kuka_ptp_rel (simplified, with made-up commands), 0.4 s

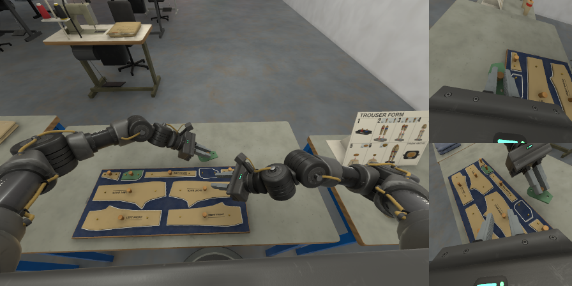R joints 45 39 -72 137 -40 -42 -103, 377 -25 139, 33 74 -58, 91 -40 0, 31. L joints 64 29 -86 87 -37 15 -130, 532 7 87, -3 -83 -56, -100 4 0, 14. Torso joints 820. Base. Camera 126 -4 660, 62 -3 -78, -5 -100 0

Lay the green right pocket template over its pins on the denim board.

L: PTP_REL {A1 3.06, A2 -2.59, A3 -4.83, A4 -2.50, A5 -4.66, A6 10.11, A7 -9.00}
L: GRIP(0.3)
